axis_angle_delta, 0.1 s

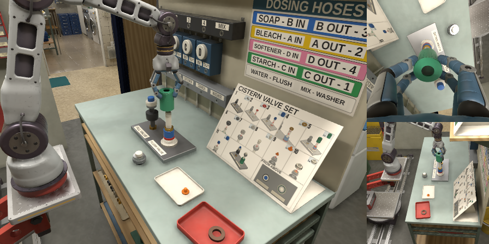R 774 -53 254, 0 0 -100, -94 35 0, 38, tips 19 -27 146, 18 27 146, -18 27 146, -18 -28 146. Camera 350 -830 621, 47 73 -49, 84 -54 0

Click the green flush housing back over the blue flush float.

position: 0.4 -0.2 -0.7; rotation: -0.49 -0.87 -0.05 0.3; gripper: 2.3; thumb: 0.0 1.7 -0.5; index: 0.0 -2.4 -0.8; middle: 0.0 -2.4 -0.9; ring: 0.0 2.4 -0.8
